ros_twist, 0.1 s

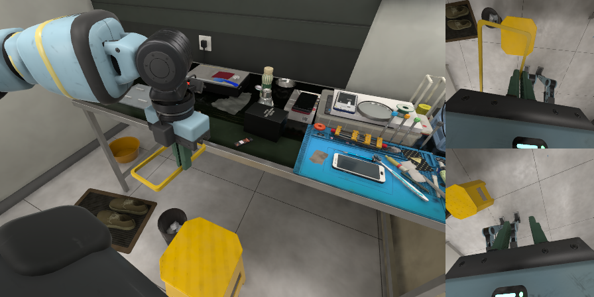R 421 -267 193, 0 0 -100, -1 -100 0, 38. L 418 286 192, 0 0 -100, -1 -100 0, 4. Base. Camera 202 46 504, 63 41 -66, 55 -84 0

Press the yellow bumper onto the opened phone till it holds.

right_twist: {linear: {x: 0.000, y: 0.000, z: 0.000}, angular: {x: 0.00, y: 0.00, z: 0.00}}
right_gripper: {position: 0.038}
left_twist: {linear: {x: 0.000, y: 0.000, z: 0.000}, angular: {x: 0.00, y: 0.00, z: 0.00}}
left_gripper: {position: 0.006}
cmd_vel: {linear: {x: 0.115, y: -0.158}, angular: {z: 0.08}}
